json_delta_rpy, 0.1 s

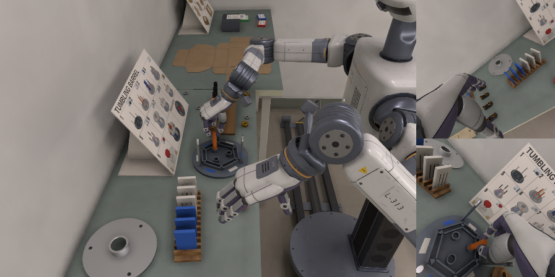R 553 9 92, 0 0 -100, 96 27 0, 2, tips 16 34 124, 16 57 125, 6 45 63, -10 43 56, -22 42 51. L 428 469 284, 0 0 -100, -100 0 0, 96, tips 15 12 123, 21 -106 124, 4 -106 125, -13 -107 122, -28 -104 102. Base. Camera 455 856 771, 11 -77 -63, -99 -10 -5

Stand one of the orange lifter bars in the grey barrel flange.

{"right": {"grip": 0.00, "thumb": {"thumb_x": -1.4, "thumb_y": -5.9, "thumb_z": 1.9}, "index": {"index_x": -0.8, "index_y": 5.2, "index_z": 2.0}}}
